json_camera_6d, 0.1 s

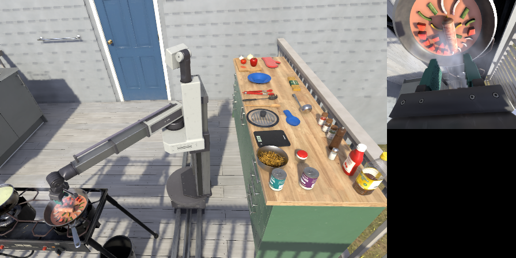R -753 397 1231, -20 74 64, -11 64 -76, 44. Base. Camera 1962, -6 -77 -63
{"arm": {"position": [-0.753, 0.397, 1.231], "rotation": [0.974, 0.223, 0.051, -0.106, 0.638, -0.763], "gripper": 0.044}, "base": [0.000, 0.000, 0.000]}

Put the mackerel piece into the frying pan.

{"done": true}
